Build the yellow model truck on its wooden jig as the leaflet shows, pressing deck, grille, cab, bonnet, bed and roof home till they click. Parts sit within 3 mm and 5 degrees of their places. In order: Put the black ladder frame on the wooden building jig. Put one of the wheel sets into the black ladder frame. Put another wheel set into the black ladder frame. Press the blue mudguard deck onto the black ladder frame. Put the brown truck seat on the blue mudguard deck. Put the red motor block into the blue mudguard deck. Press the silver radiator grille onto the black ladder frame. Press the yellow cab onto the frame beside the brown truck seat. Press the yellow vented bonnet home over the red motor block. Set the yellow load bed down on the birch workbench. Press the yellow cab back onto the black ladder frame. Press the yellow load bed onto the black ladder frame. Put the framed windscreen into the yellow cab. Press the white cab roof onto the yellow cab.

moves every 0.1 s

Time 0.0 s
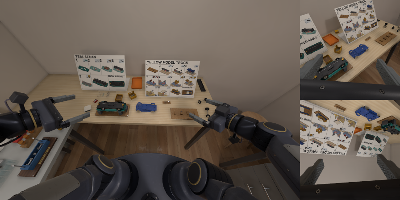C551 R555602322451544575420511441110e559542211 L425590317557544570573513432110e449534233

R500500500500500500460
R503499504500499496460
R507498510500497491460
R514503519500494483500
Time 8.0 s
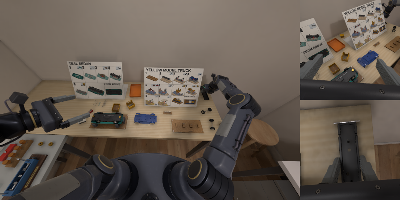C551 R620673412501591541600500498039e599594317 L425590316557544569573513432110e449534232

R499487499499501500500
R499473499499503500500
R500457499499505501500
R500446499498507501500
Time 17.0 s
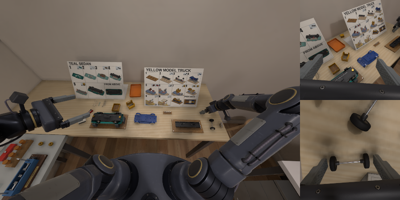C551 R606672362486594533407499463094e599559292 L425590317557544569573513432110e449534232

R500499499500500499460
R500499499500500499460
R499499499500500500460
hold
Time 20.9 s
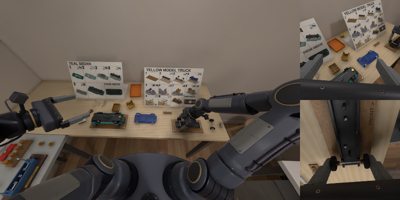C551 R548667332465594501496500400073e589549288 L425590317557544569573513432110e449534232

R501506498499500500500
R501507498
R500506499
R500504500
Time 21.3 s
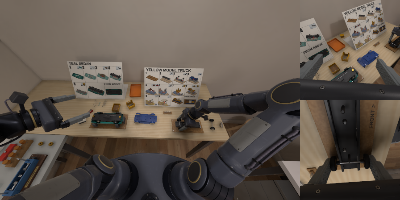C551 R548670332465594500496499400073e589551291 L425590317557544569573513432110e449534232

R500502500
hold
hold
R499501499500500500500
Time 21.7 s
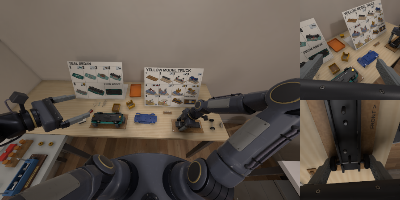C551 R549670332465594501496499400073e589551291 L425590317557544569573513432110e449534232

hold
hold
R500500499500500500514
R500499499500500500513
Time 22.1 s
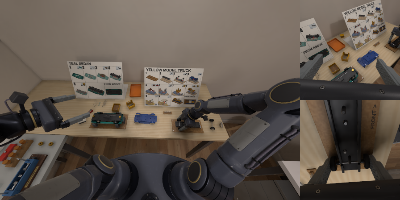C551 R548670332465594501496500400073e590551291 L425590317557544569573513432110e449534232

R500499499
hold
hold
hold
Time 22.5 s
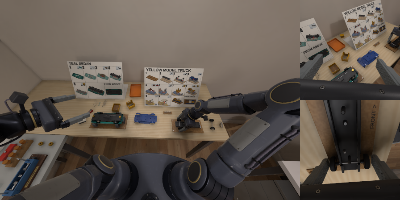C551 R548670332465594501496500400086e589551291 L425590317557544569573513432110e449534232

hold
R501487500501499500500
R503475500502496499500
R511473500506486495500
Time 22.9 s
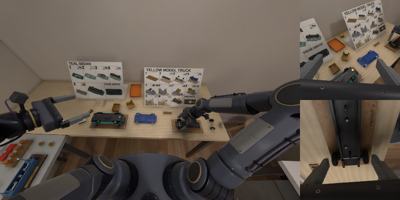C551 R549665332465594501499501400086e588548287 L425590317557544569573513432110e449534232

R519477500510475492508
R523485501512469490500
R525491501512468489500
R524495501510467489500
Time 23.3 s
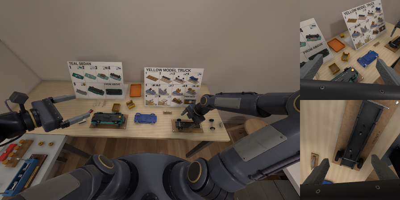C551 R559658333478597505541514410090e587544278 L425590317557544569573513432110e449534232

R524496501508468489500
R525495501508467488500
R524495501507468487500
R524496501505467487500
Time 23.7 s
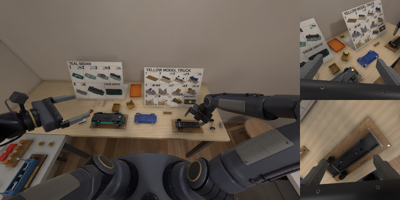C551 R569656333492599509581512442094e587542274 L425590317557544569573513432110e449534232

R524497501503467487500e503500494
R523497500501468488500e504501496
R524498500499467488500
R524500500497467489500
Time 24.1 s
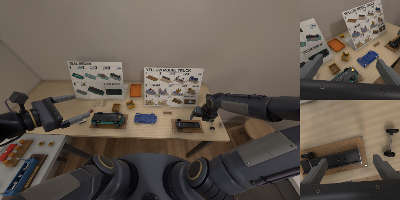C551 R579655334505599510599496489094e588543273 L425590317557544569573513432110e449534232

R524501500494467490500
R523502499492467491500
R523503499491467491500
R523504499490467492500
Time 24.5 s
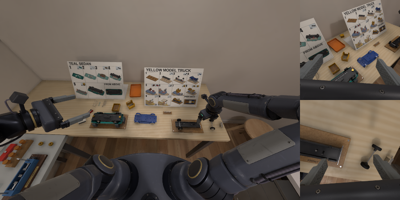C551 R590656334515599505590484540094e590545275 L425590317557544569573513432110e449534232

R523504499489467492500
R524504499488467493500
R523503499488468494500
R523504499487468495500
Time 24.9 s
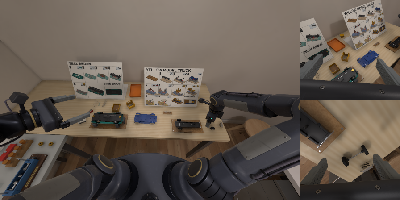C551 R600658333524597497559487580094e593548278 L425590317557544569573513432110e449534232

R522505499487469495500
R516508499490478496500e509510508
R510510499493486497500
R505506499497493499500
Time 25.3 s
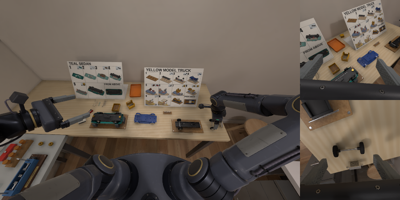C551 R607662333532595492527499596094e597552282 L425590317557544569573513432110e449534232

hold
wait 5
R499499499
hold
hold
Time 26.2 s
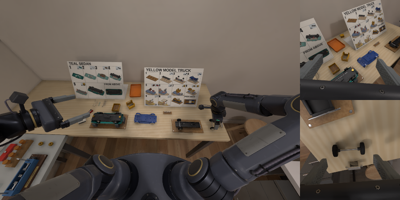C551 R608662333532594492525500597094e597552282 L425590317557544569573513432110e449534232

hold
R500511498
R500522498
R499525498
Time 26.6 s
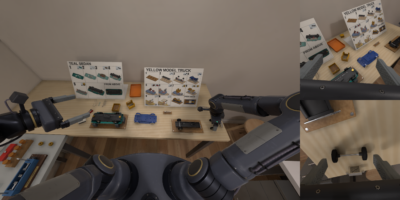C551 R608668333532594492525500597094e598554285 L425590317557544569573513432110e449534232

R499519499
R499510499
R500503499
hold
hold
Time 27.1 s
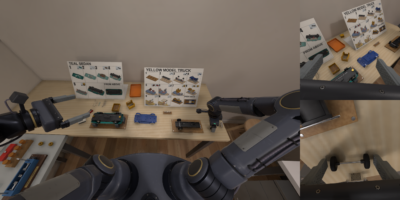C551 R608672333532594492525500597094e599557288 L425590317557544569573513432110e449534232

R500499499500500500460
R500499499500500500460
R499499500500500500460
hold
R500499499500500500460
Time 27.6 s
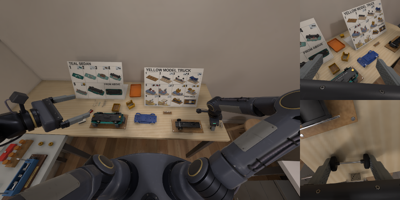C551 R608672333532594492525500597074e599557288 L425590317557544569573513432110e449534232

R500499499500500500490
R500500499500500500490
R499500499500500500490
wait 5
R496487499501499500500
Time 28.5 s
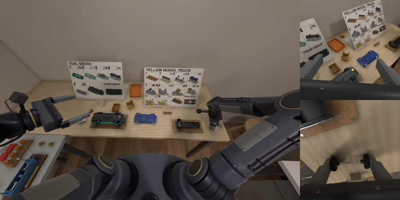C551 R608672333532594492525500597073e599557288 L425590317557544569573513432110e449534232

R489475499501498500500
R469470498502494501500
R450475497503489502500
R440485496501487500500
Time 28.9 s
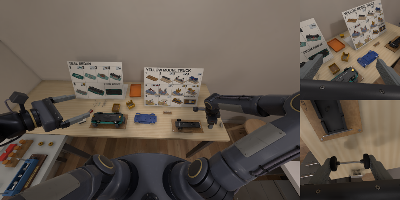C551 R595662332531595498516497599073e593549282 L425590317557544569573513432110e449534232

R442498495498489499500e491501516
R460512496497492499500
R482520497498496499500
R493515499
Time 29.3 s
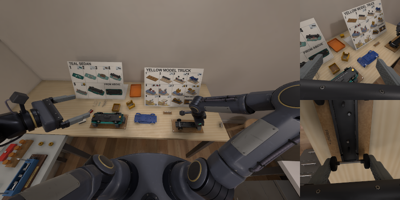C551 R578665331533594499504500600073e591552290 L425590317557544569573513432110e449534232

hold
hold
hold
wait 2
R501500499
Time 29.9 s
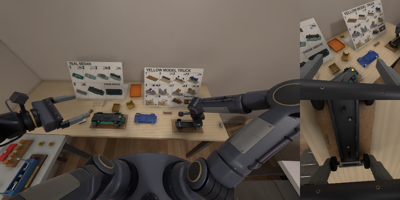C551 R577667331533594499504500600073e591553292 L425590317557544569573513432110e449534232

hold
hold
R500499500
hold
hold
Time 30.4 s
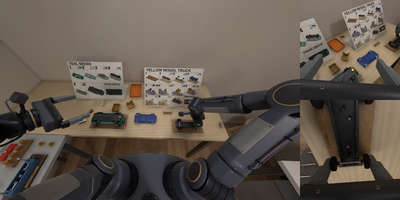C551 R578667331533594499504500600073e591553292 L425590317557544569573513432110e449534232

R500503499
R500506499
R499506499
R499505499
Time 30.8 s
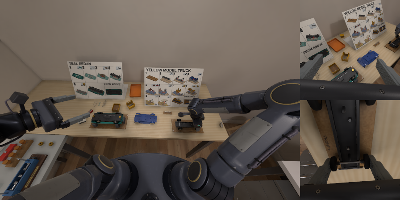C551 R578669331533594499504500600073e591554293 L425590317557544569573513432110e449534232

R500504499500501500500
R500503499
hold
hold
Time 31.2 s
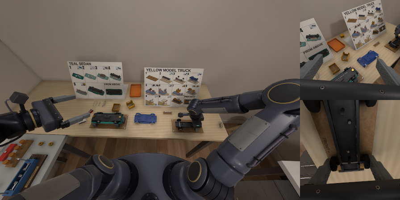C551 R577670331533594499504500600073e592555294 L425590317557544569573513432110e449534232

hold
hold
hold
R500500499500500500514
R500499499500500500513
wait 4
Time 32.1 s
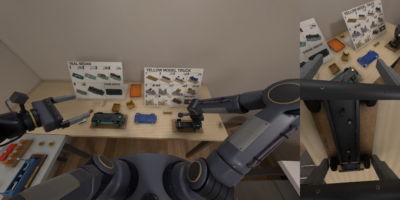C551 R577670331533594498505500600086e592555294 L425590317557544569573513432110e449534232

hold
hold
R499488499
R496476500502503501500
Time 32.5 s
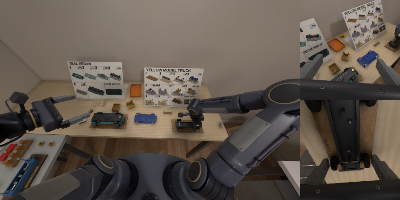C551 R577668330533594498504500600086e591554293 L425590317557544569573513432110e449534232

R486473502507513504500
R476477504511523506483
R470484506513529508500
R467490507513531510500
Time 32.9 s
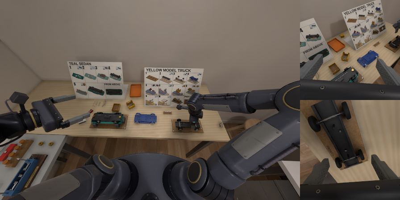C551 R568658333526597504534487593083e588547286 L425590317557544569573513432110e449534232

R466494507513532510500
R467494506512532511500
R467494506510532512500
R467494506509532513500e495498501
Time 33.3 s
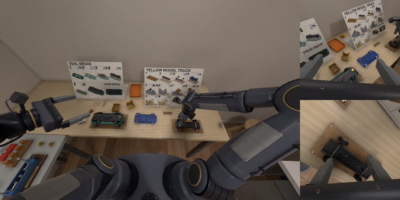C551 R554656336513598512576482563069e584545286 L425590317557544569573513432110e449534232

R467495507509532513500e495499502
R467495506508532513500
R467495506505533514500
R467496506503533515500
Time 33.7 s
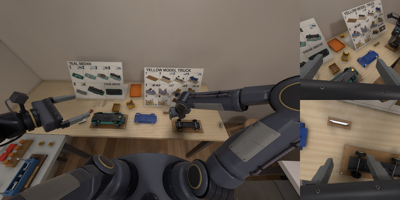C551 R539654339502598519598495518069e581544287 L425590317557544569573513432110e449534232

R467499506501532514500
R467501505499532514500
R467502504496533514500
R467503504493532513500
